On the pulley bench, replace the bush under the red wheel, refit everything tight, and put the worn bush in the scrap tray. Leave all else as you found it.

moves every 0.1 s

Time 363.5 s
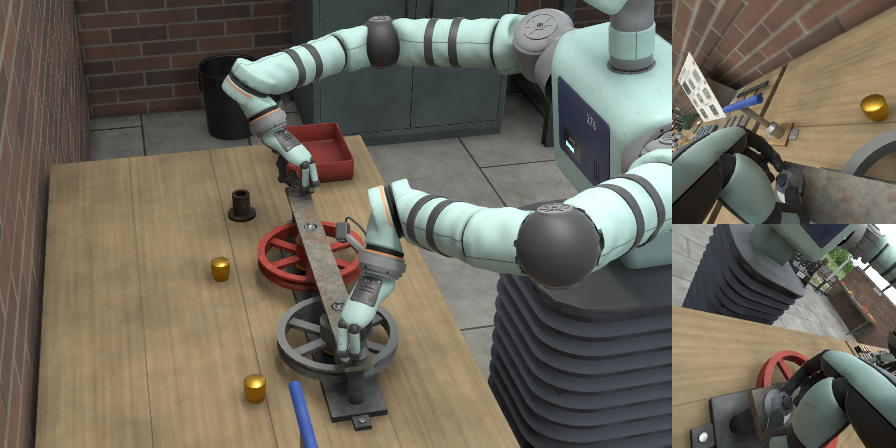C532 R479717620500600500572500431010t514524591i514555592m506537563e518671678 L502717511500600500544500590010t515477590i515445591m506464562e558651477

R501499500500525500500t500501500i500499500 L501499500500525500500t499500499i500502499
R502498501500537500500t501502498i501495497m500500499e515498529 L501499500501538500500t501490495i502511494m500500499
R501499501500547500500t502514493i503484491m500500497 L501499500501550500500t502480489i504520487m500500497e536510473
R501499501499551500500t504524485i506476482 L502499500501555501500t503474484i506524482
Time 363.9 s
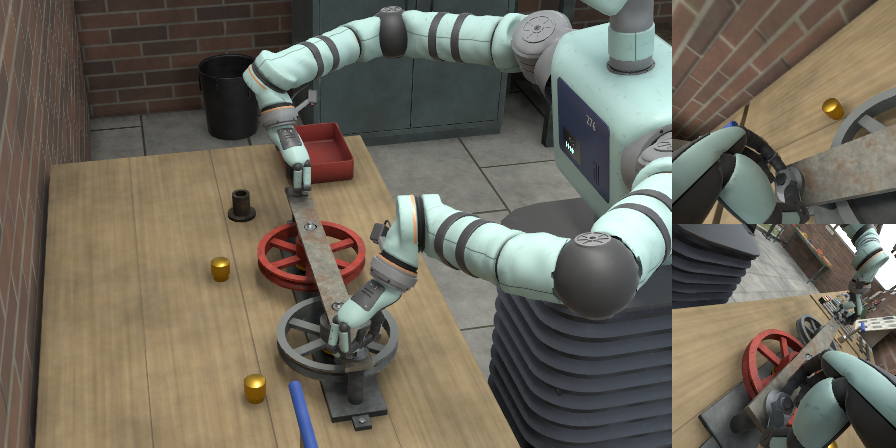C532 R479717620500600501527501404009t514524590i515554591m506537562e524670689 L502717511501600500584499554008t515476590i515447591m506464561e569655468

R501498501499552501500t504525484i506475481m500500497 L502498500500555501500m500500497
R502498501500551501500i506475482m500500497 L502499500500554500500t503474483i506525481m500500497
R502498502499549500500t504524486i506476484 L502499500501553500500t502476485i505524484
R502498501499548500500t504523487i505477485m500500497 L502499499501551501500t501479487i505522486m500500497
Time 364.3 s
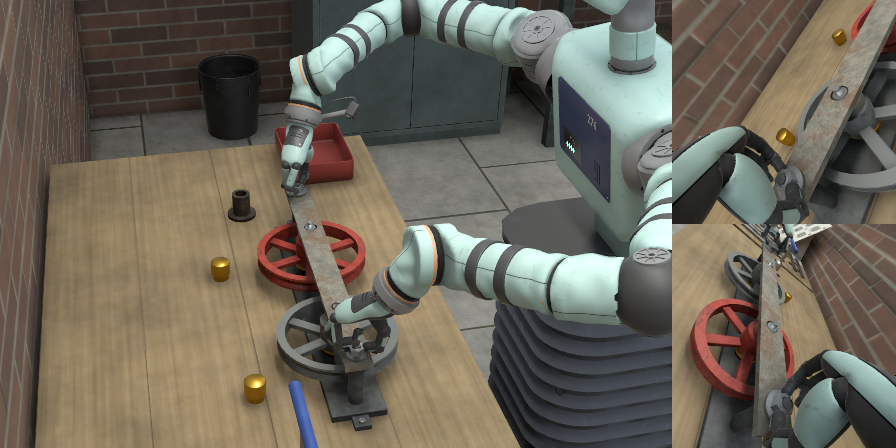C532 R479717620500600501453501412008t512525591i515553592m506537558e532664699 L503717511502600499597498476007t517475591i515446592m506463557e581655461

R503499501499546500500t505520488i505479487 L502499499501548501500t499481489i504521487
R503499500500547501500t506517490i504482489m500500497 L502499499500549501500t497486492i504518490m500500497e492519502
R503498500500550501500t506513493i503485492 L501499498500553501500t495491495i503513493
R503498500500538501500t506510495i502487494m500500498 L501498498501555500500t493496497i502510495
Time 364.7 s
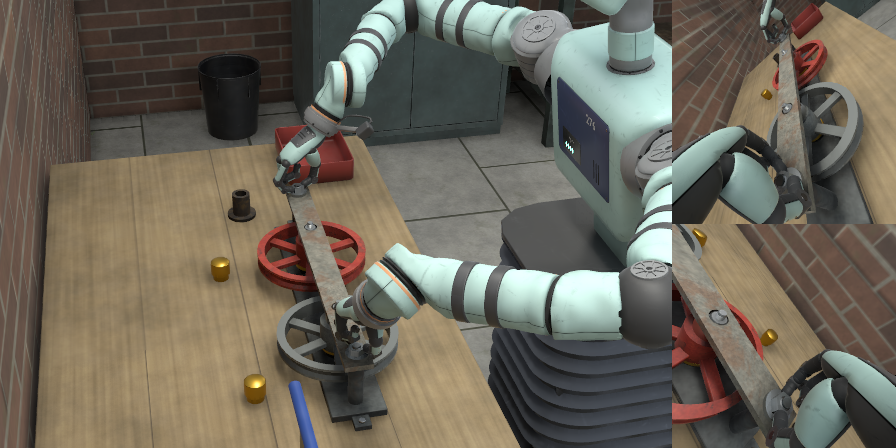C532 R479717620500600500410500456007t511526590i515553592m506537555e529663697 L503718512500600498562498422003t521471590i515448592m506463555e579661462

R502498500500518501500t506507496i502489494m500500498 L501498498501555500500t493499498i501507496m500499499
Rt506506497i502490495m500501498 L500498498501555500500t494502500i499504498m500499499
Rt506504498i502491496 L498498498501555499500t494503500i499503498
Rt504504498 L497497499500541499500t495504501i500502499
